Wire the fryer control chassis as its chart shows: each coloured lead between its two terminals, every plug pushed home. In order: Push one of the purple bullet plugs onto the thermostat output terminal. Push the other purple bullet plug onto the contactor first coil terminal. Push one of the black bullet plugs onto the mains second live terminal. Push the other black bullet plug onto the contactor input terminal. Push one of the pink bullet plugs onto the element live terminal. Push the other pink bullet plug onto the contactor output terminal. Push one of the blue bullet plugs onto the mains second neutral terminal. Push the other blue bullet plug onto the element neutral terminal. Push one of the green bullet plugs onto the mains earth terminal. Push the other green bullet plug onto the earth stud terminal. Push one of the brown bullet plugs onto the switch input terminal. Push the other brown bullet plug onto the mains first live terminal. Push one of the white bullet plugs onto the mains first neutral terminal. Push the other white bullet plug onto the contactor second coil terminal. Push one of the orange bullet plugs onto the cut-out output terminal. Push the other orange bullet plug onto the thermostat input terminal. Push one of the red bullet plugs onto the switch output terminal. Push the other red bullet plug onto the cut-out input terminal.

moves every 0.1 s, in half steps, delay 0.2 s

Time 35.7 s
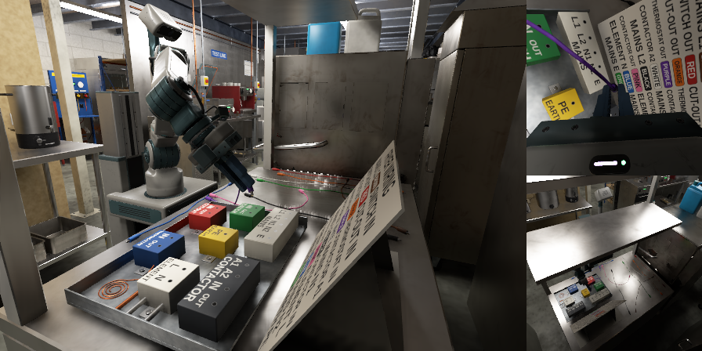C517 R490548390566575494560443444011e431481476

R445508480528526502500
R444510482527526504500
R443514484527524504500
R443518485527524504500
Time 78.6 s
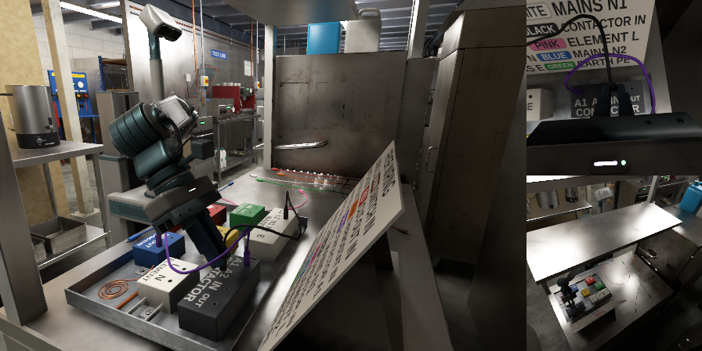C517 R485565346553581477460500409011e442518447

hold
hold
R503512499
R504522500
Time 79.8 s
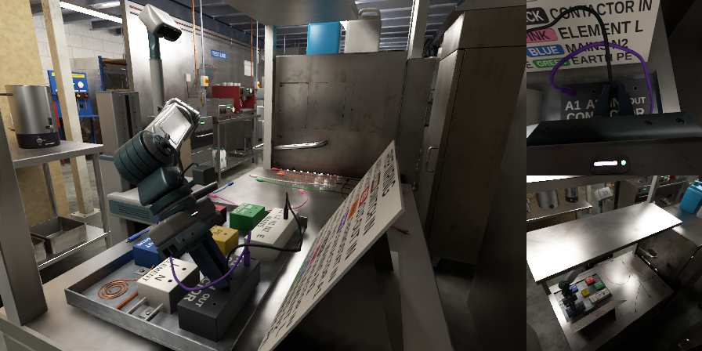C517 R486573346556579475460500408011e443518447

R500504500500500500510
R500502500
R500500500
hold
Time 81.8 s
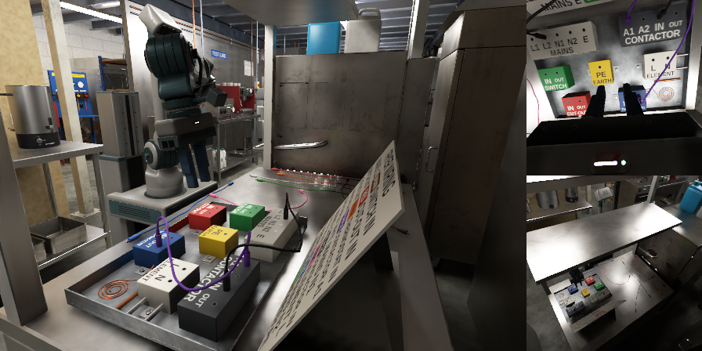C517 R469545392509600503454507411028e452492476

R489506615516500526500
R490504613515500525500
R488504612515502525500
R490504613515502525500e522486578
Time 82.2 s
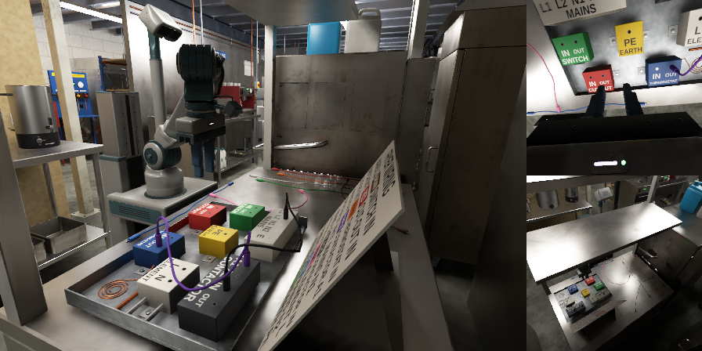C517 R466546416492599513452508413028e456484493

R491506614515502525500e522492578
R493508615516500528500
R494512613515502529500
R498518610516502530500
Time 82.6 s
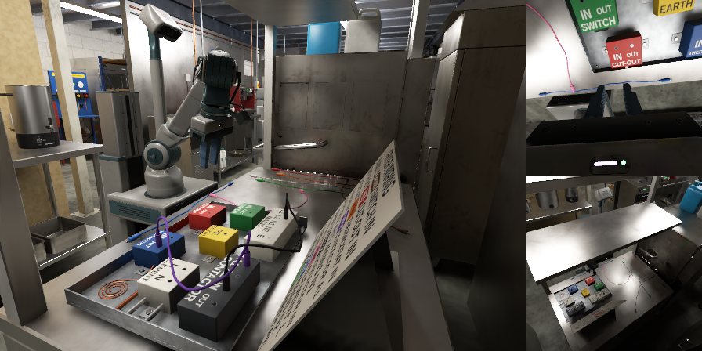C517 R464547440475594523449507414028e459482509

R500526609516502530500
R500538605516500530500
R501548598516500532500e528522547
R502558592516502532500e536530540
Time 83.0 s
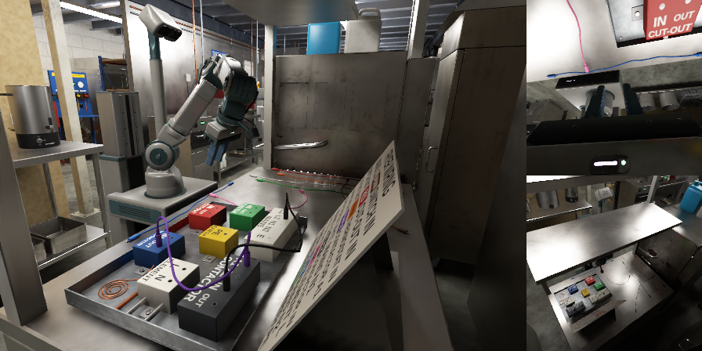C517 R464552459458585532447506415028e463483523

R503566586514502531500e543540534
R499572575513500528500
R495576564514500527500
R492570547511502523500
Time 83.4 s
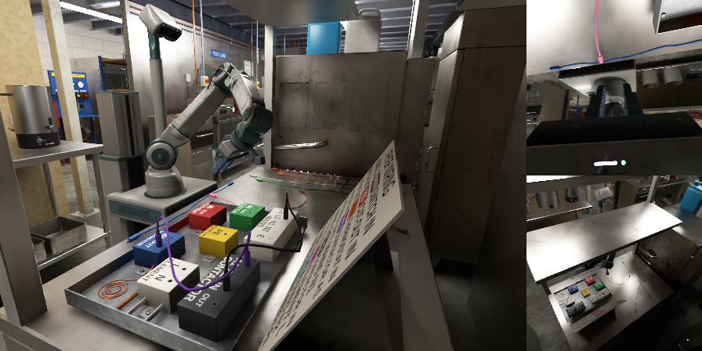C517 R465565478441570540446502416028e471491530

R491560533507500517500
R488544521504500511500
R488530512504500506500
R493514505
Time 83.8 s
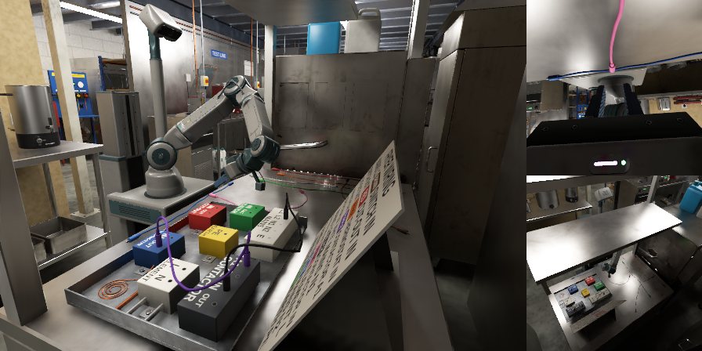C517 R463578486432559544445500416028e479500533

R497504501
hold
hold
R488512507500502500494
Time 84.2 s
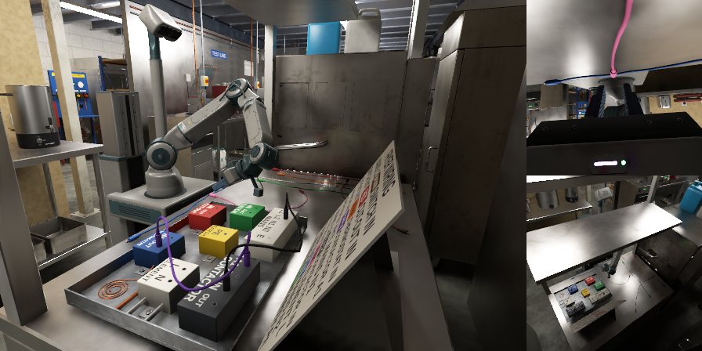C517 R462580486432557545445500416028e480501533

R477524515500506500500
R474530516
R480528513498504499500
R487526509
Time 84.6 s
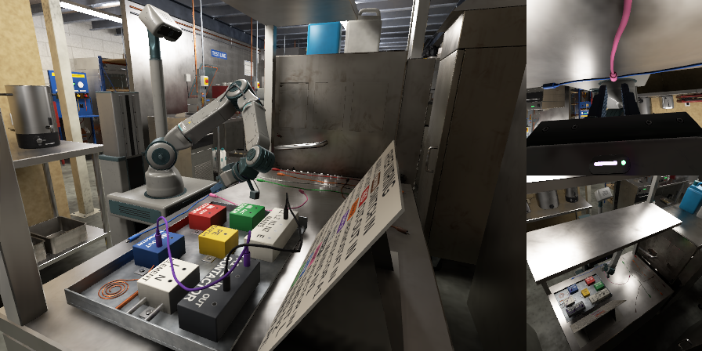C517 R458584489433557547443500418022e481502533

R491524505500500500500
R496514503
R499506502
R499506502500500500478
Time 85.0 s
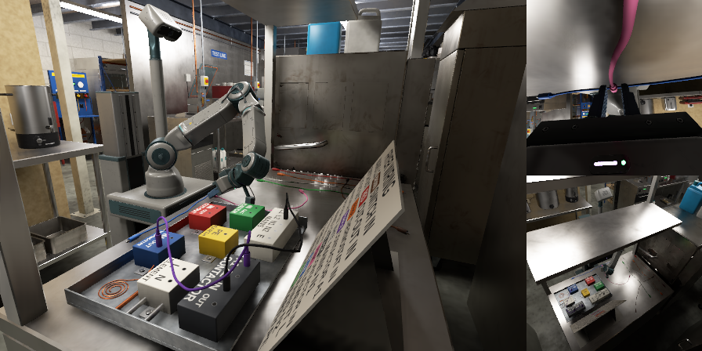C517 R456588490433557547442500418022e482504534

hold
hold
R499506502499500497500
hold
hold
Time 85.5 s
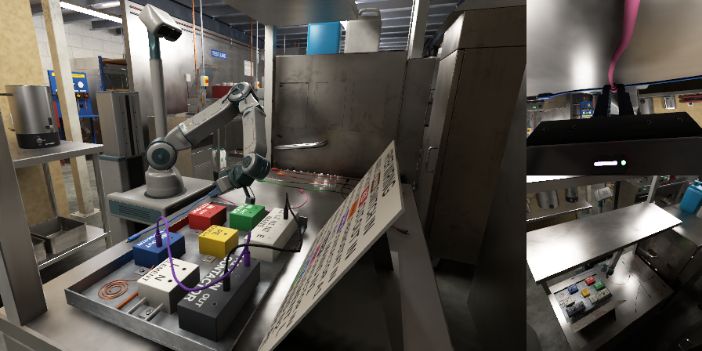C517 R456588490432557547442499418010e482504534

R496482498
R491458491498500495500
R469444472496500489500e459444489
R446448451494500484500e463450484
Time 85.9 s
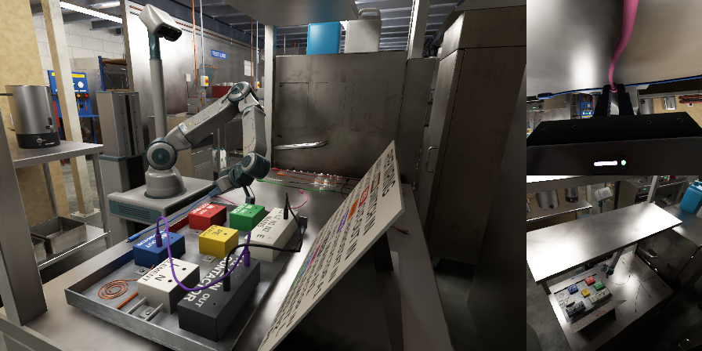C517 R455584489434559547442500418010e480501534

R434454435490500480500e474466485
R433460427489498477500e488486488
R434464421488498474500e502502481
R436466416487498472500e512512470
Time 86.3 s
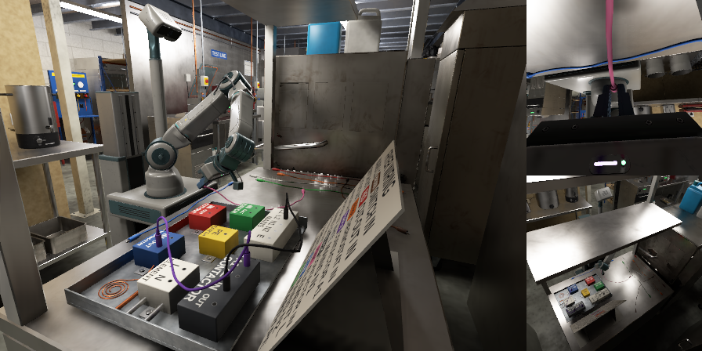C517 R445575479442569544442503418010e473493531

R440468413485498471500e517516455
R441470411484498472500e514514440
R443474408484498472500e488492428
R443476406484498472500e475482419
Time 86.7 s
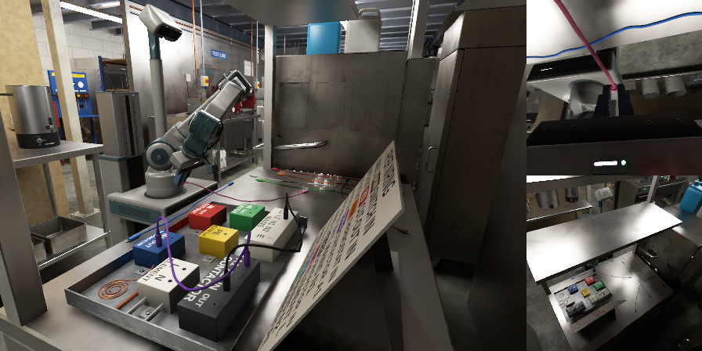C517 R431568461458583536444507417010e476496521

R447474403484496472500e468482415
R457472401484496472500e456476416
R469470398484498472500e443472421
R485466395484498472500e440472426
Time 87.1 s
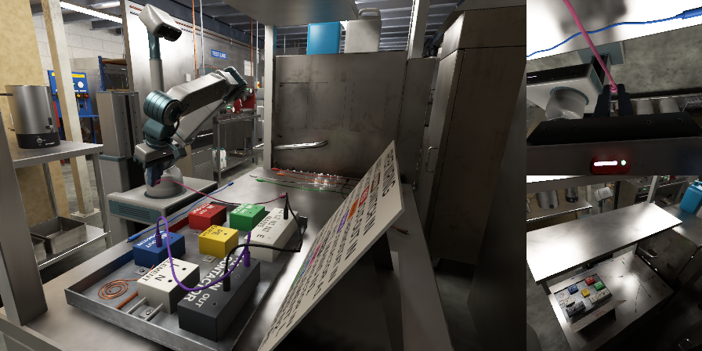C517 R419561439477594524448510415010e468491503

R508462393484498474500e445480435
R528460396484498474500e454488444
R548460401484498474500
R562462405485498475500
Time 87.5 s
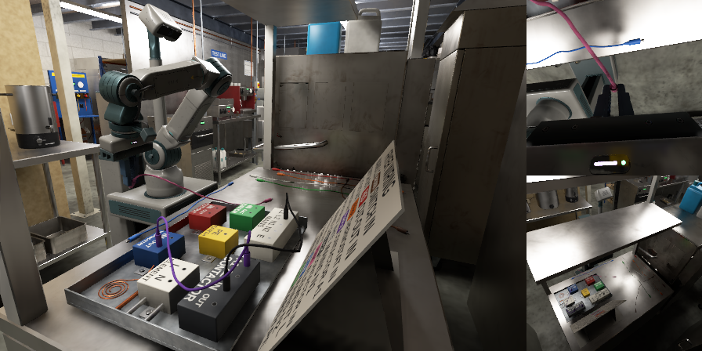C517 R419554416496599514451510413010e457487489

R571464408485498475500
R575468410485498475500e472508457
R579474411485498475500e472510457
R580478412485498475500
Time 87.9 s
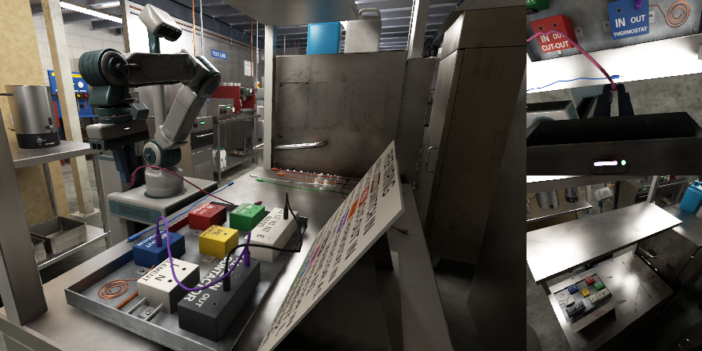C517 R432546396512599503454509412010e451489479

R579486410484498474500
R579496407482498473500
R578516409479498470500
R573536413480498468500
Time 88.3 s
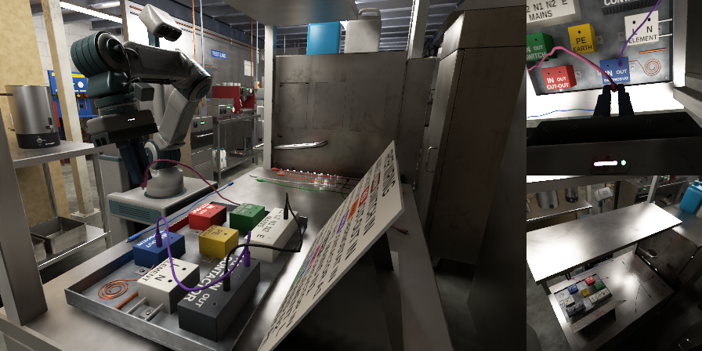C517 R445543379527596494457506410010e446494468

R567558430481498471500
R558574448483498476500
R550578471486500482500
R536570484493500488500
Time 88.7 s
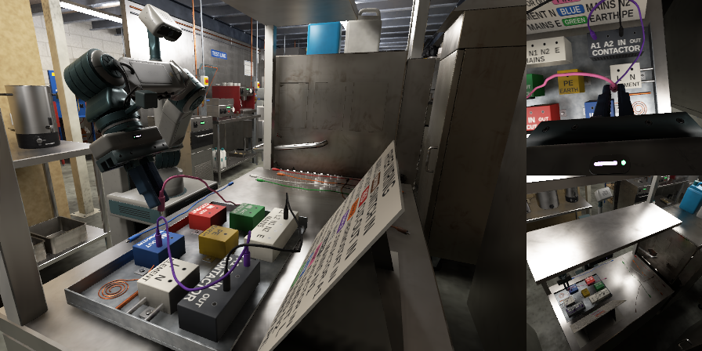C517 R460554361548586481460502409010e445501460

R523552493495500491500
R512534497496500494500
R505518503
R502508501
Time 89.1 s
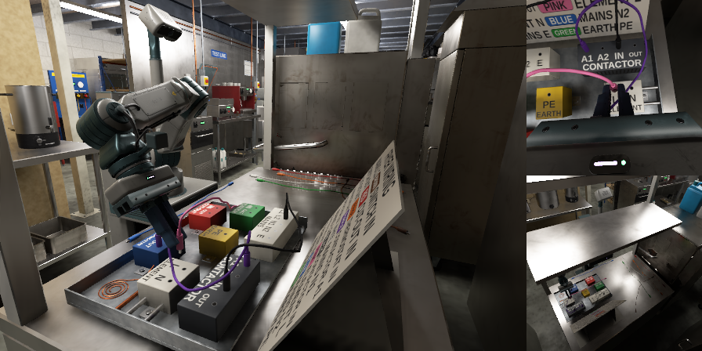C517 R465565359554581476460500409010e448504459

hold
hold
hold
hold
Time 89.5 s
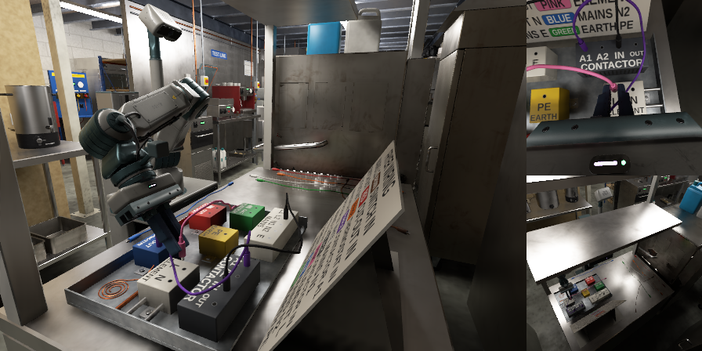C517 R465566359554581476460500409010e448505459

R502512501
R504524502
R504524502
R502516501
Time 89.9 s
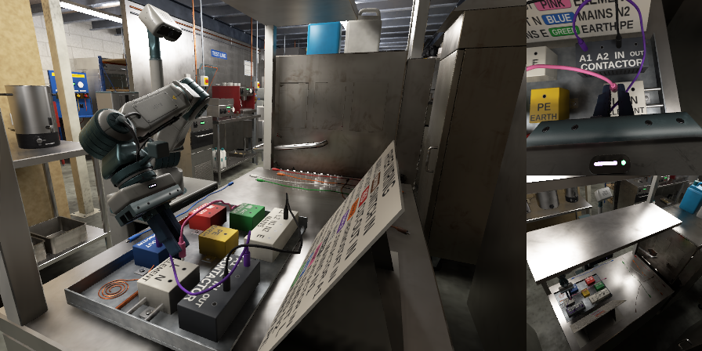C517 R465568359554581476460500408010e448505459

R499516502
R500520500
R500518500
hold
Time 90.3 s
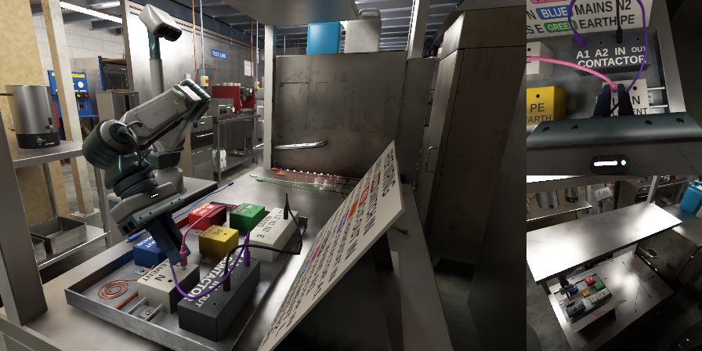C517 R465572359554581476460500409010e449506458

hold
hold
hold
R502524501
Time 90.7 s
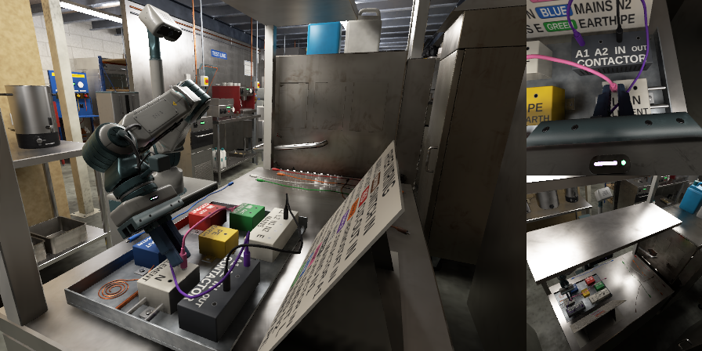C517 R465572359555580476460500409010e449506458

R502532501
R502532501
hold
hold
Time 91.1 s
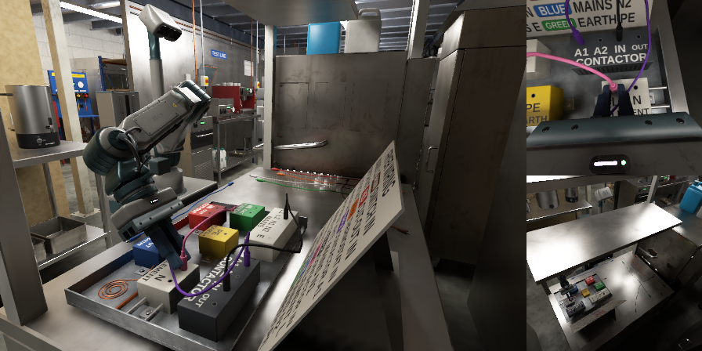C517 R465573359555580475460499409010e449507458

R500510500
R500498500
R500494500
hold
hold
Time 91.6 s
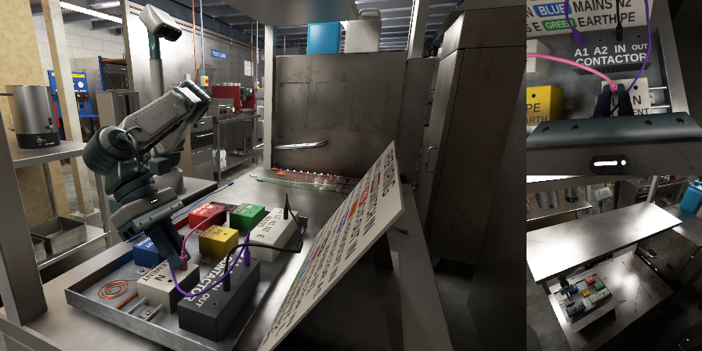C517 R466573359554581477460500408010e449507458

R500498500
R500500500500500500510
hold
hold
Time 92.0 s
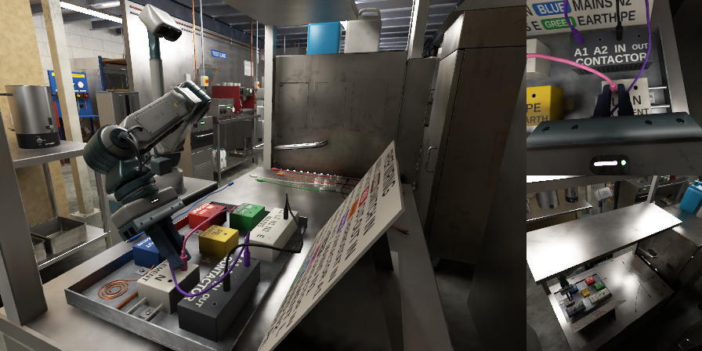C517 R466573359553581477460500408020e449507458

hold
R497500501
R488484505
R475460510
R465432516503502499500
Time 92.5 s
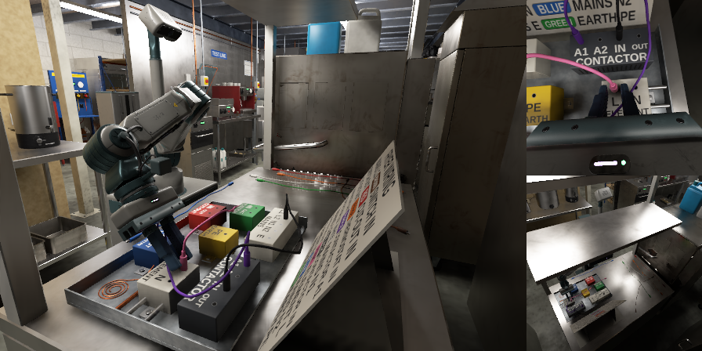C517 R465572359553581477460500408020e448506458

R464414520506504501500
R474404530511508501500
R489404541513510502500
R507410559517512502500
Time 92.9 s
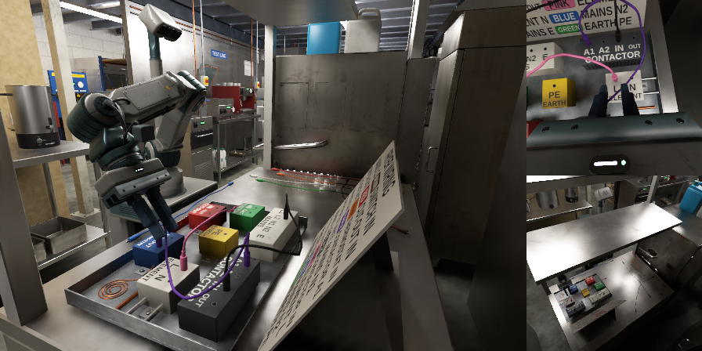C517 R458555364553582478457504410020e445498463

R520420572519514502500
R530428579521516503500
R533438578519516502500
R520464550513510502500
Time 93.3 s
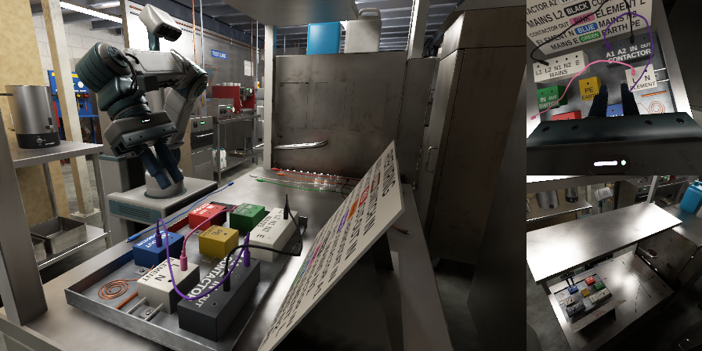C517 R463536380549586484446515417020e446488475

R506488519
hold
R501500498
hold
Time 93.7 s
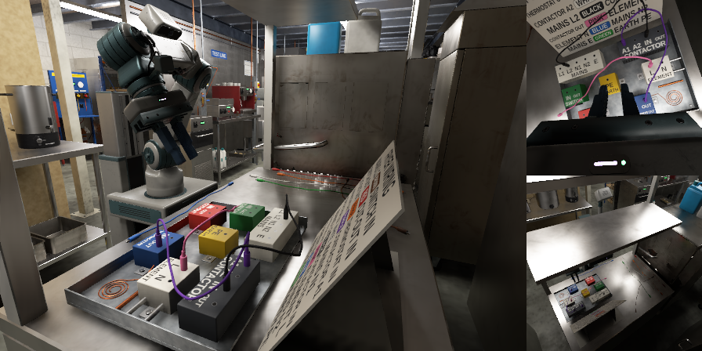C517 R464533384548587486443518420020e446485480

hold
R501498498496498500500
R503496495491494500500
R503492493487490500500
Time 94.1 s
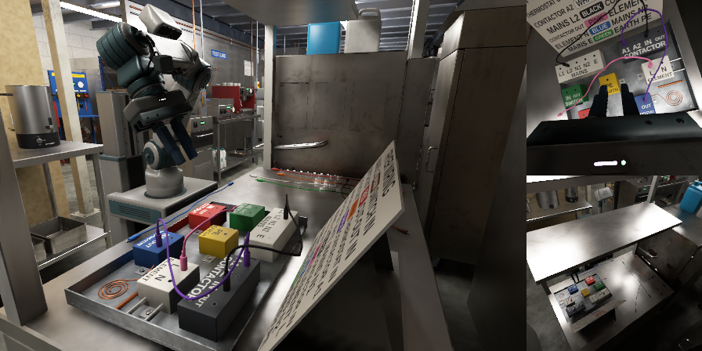C517 R464533384548587485444517419020e446485480

R503490488482488500500e504498506
R504486487478486500500
R505484485475484501500
R502480481470482501500
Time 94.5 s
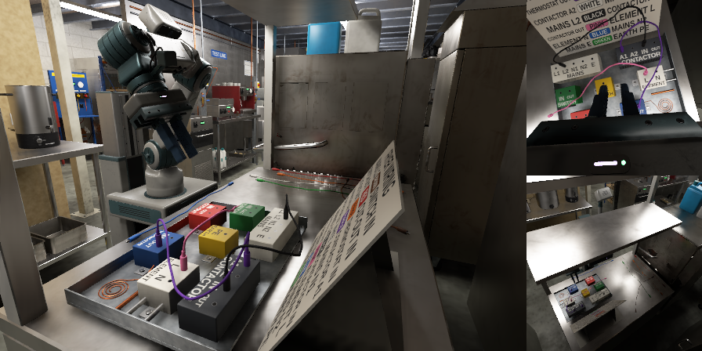C517 R465530381549584478453505412020e447484482

R502478481466482501500
R503476479461480503500
R500472478457478506500
R496470476455478509500
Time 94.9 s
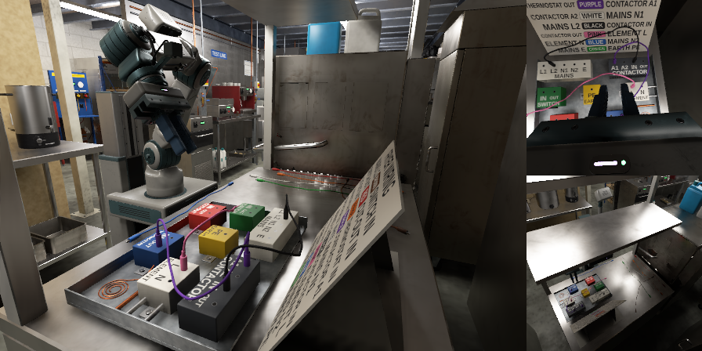C517 R466526378552579466464484408020e445481485

R494466475452478512500
R493464474450480516500
R488462474448482519500e494486526
R485462475447484521500
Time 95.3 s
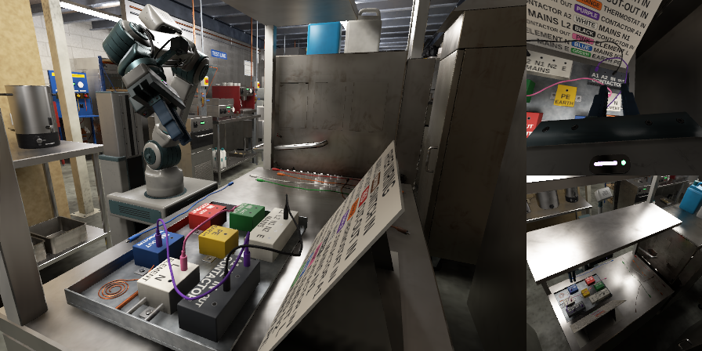C517 R465519372552569449482451415020e443478490

R481458475446486525500
R472456475445490527500
R467452473445496527500
R459446469446506525500
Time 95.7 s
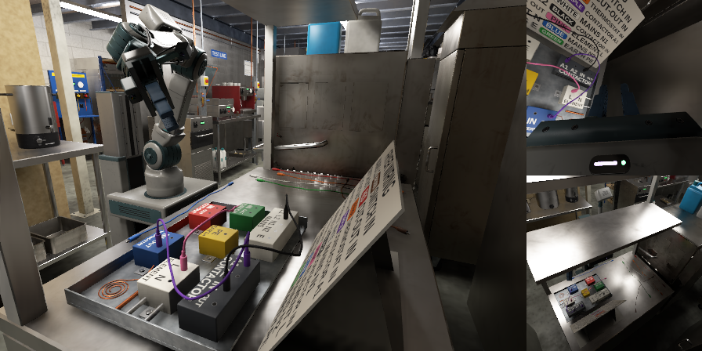C517 R461510367547554430502420440020e440474496

R450442467451520518500e470480525
R438446468461536503500e465480521
R428456474477548484500e465484516
R424476483491556469500e468486511
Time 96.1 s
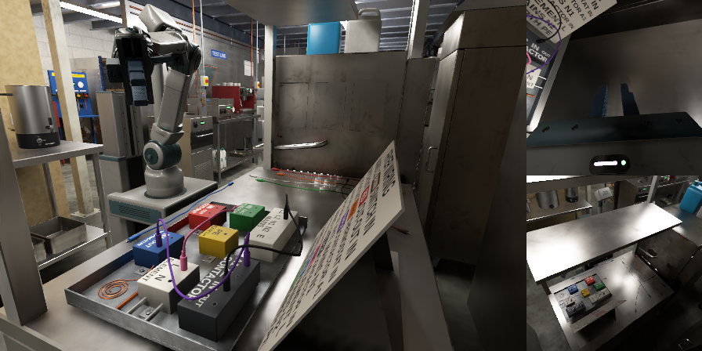C517 R450499360531531410507405470020e434470501

R424500496503558457500e470488507
R430524511515556452500e472490507
R443544526524554451500e475492506
R458562540531550450500e477492507
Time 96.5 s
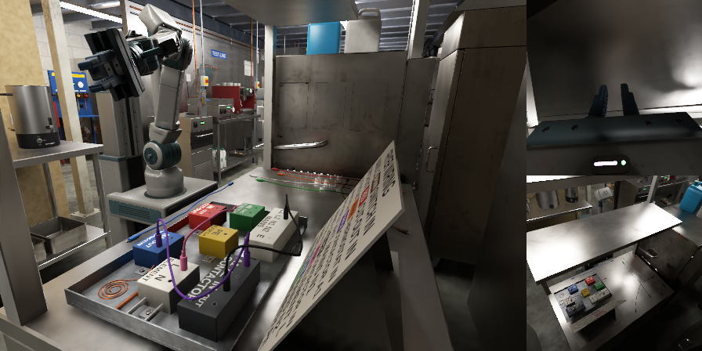C517 R433499360497529404464411474020e427468503

R474574554536544453500e476492508
R494582568542538454500
R513582579548532457500
R530578590551526458500
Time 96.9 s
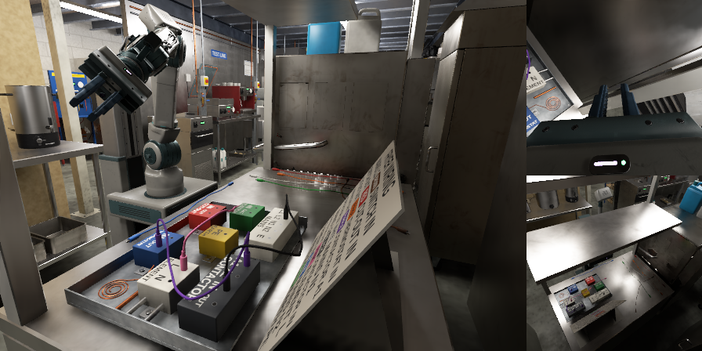C517 R429513370484554417432433470020e422466505

R546570598552522461500
R557560603551516463500
R565548605551510465500
R567534604550504466500
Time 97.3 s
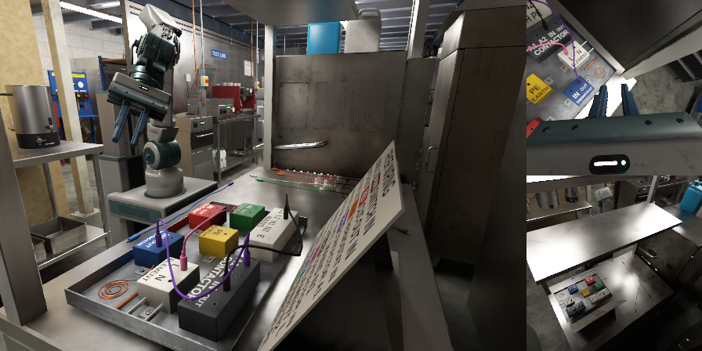C517 R438528391492583445412469466020e418465507

R568520602546500469500
R568510598543498472500
R563500591539496475500
R554494582536494477500
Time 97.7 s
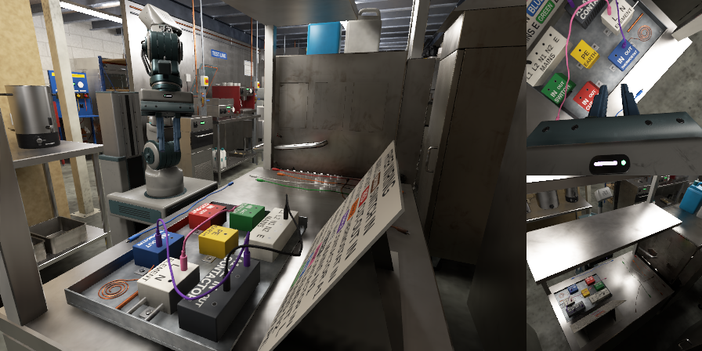C517 R454533415515597479408505462020e415464510

R547488572529494481500
R539486561524494483500
R534488550520494485500
R524490538516494490500
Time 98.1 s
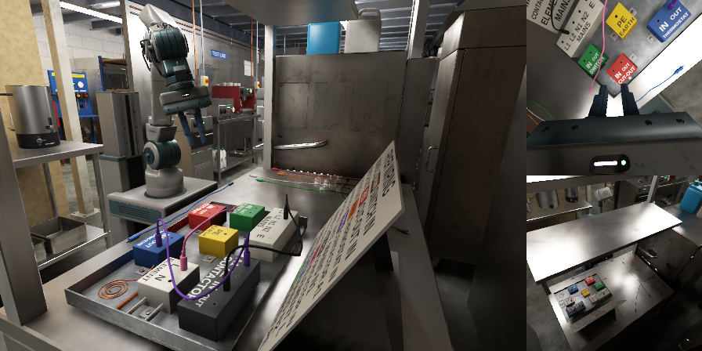C517 R463531429527596497411524461020e413463511

R516492526510496494500
R508494515506498496500
hold
hold
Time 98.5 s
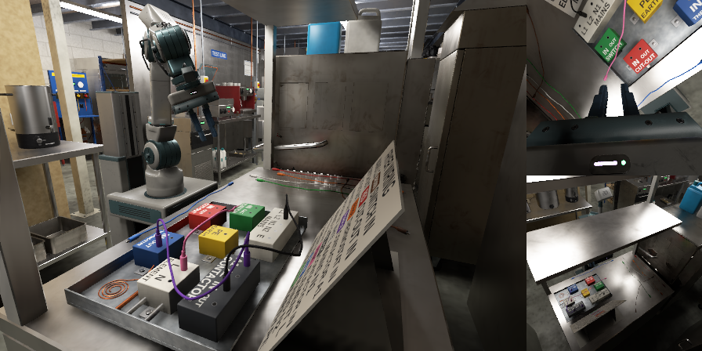C517 R467529435533594506414533461020e412463512

hold
R495506502500502500510
R480540515505508503500
R464576529512514508500
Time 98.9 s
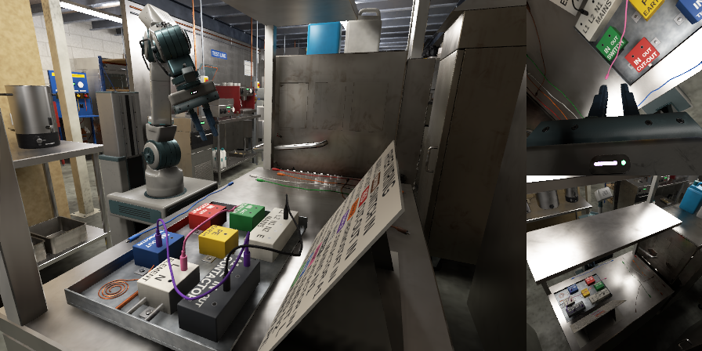C517 R466530435533594506414533462022e412463512

R457594537514518509500
R461598539514518509500
R468600538514516509500
R477600533512514508500
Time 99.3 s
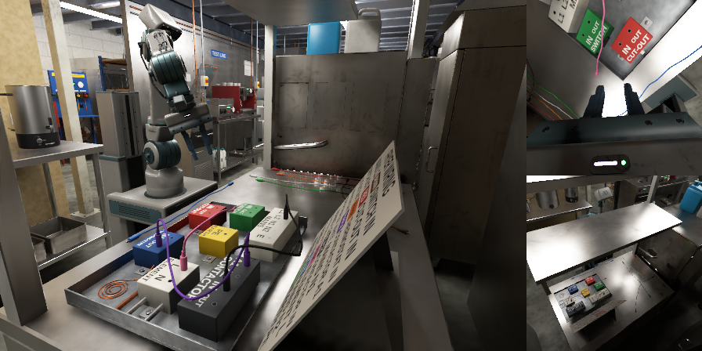C517 R458550443528595512408530477030e410463513

R488588525508512506500
R495572520506508505500
R505550513505506504500
R510532507e510504485
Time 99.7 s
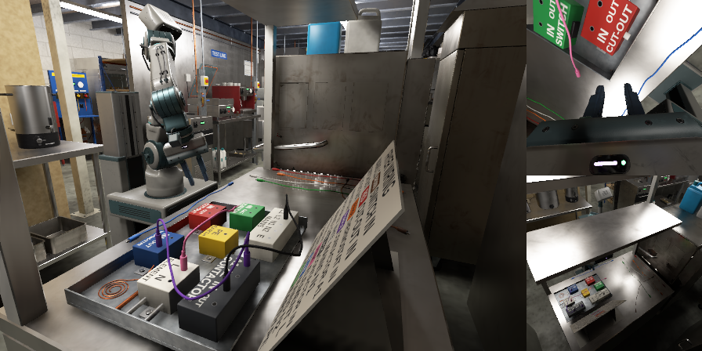C517 R455566448525595516405528485030e415464510

R509514504
hold
R502500501500500500500
hold
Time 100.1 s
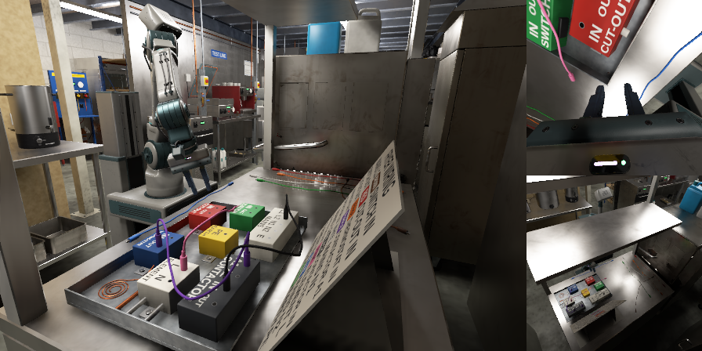C517 R457571450524596516405527487030e416464508

R502498501
R511492510505504503500
R518482522508510506497
R522460533511514510500
R525440541514518511500
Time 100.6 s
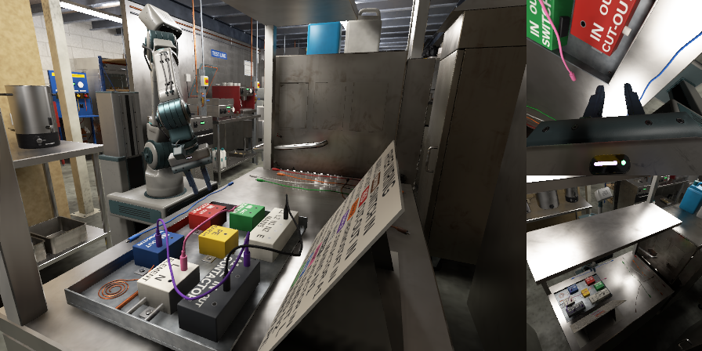C517 R458570451524595518404526490028e416464509

R537432543515518510500
R554436540515516510500
R573456529514516511500
R583484516514516511500
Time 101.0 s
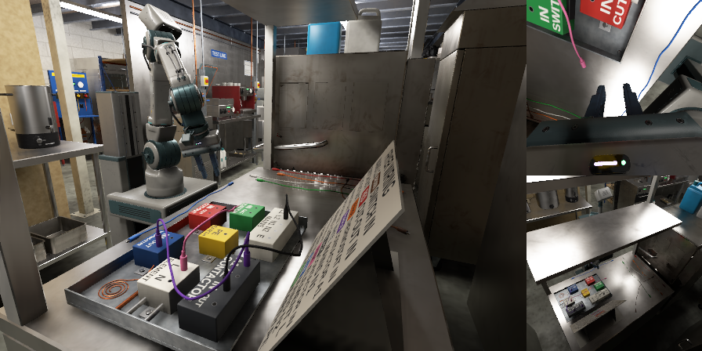C517 R467556460518595525402518505027e413463513

R582524500513516511500
R567556486513514511500
R548576479511512510500
R532582475507512508500
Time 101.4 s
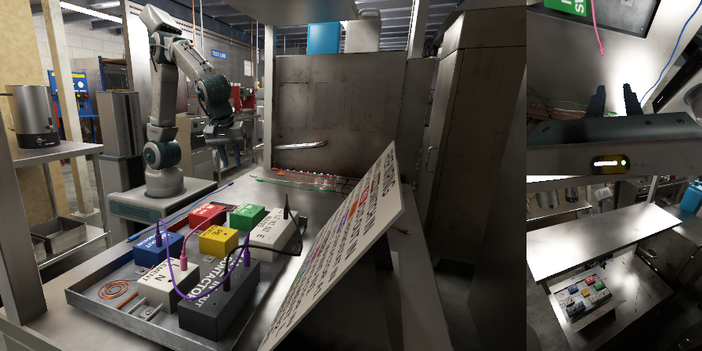C517 R482557461514594532402509517027e427467506

R516574481505510507500
R509562486505506504500
R504546491503504504500
R501530498
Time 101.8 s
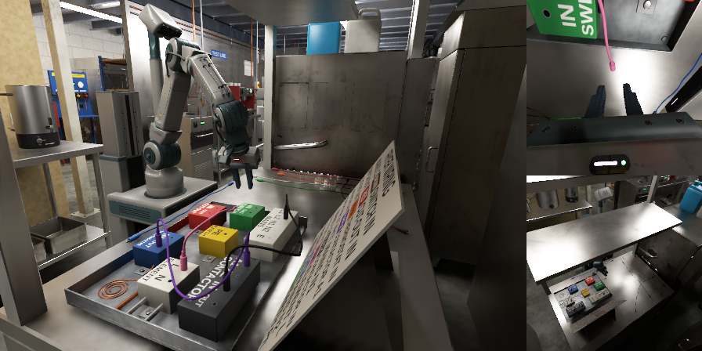C517 R487573457510593537403501524027e439473497

R500514500500502500500
hold
R500500500
hold
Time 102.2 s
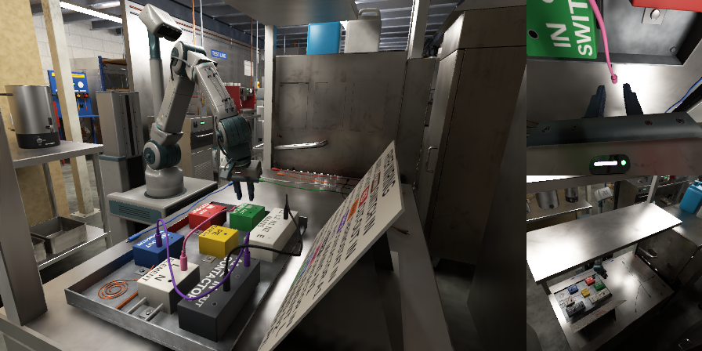C517 R488579456510592537404500526027e441475495

R499502502500500500495
R501518507
R501534512503500499500
R503540512
